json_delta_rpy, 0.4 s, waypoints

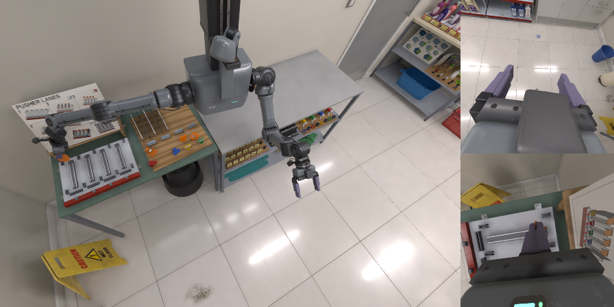R -34 -986 977, 7 -47 -88, -99 -14 0, 3. L 674 219 1154, 78 0 -62, 0 -100 0, 94. Base. Camera 846 -276 2075, -46 20 -87, 34 94 4

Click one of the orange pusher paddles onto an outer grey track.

{"right": {"position": {"x": 1.0, "y": -0.1, "z": -7.7}, "rotation": {"roll": 0.0, "pitch": 0.0, "yaw": 0.1}, "grip": 0.00}, "left": {"position": {"x": 0.0, "y": 0.0, "z": -7.3}}}
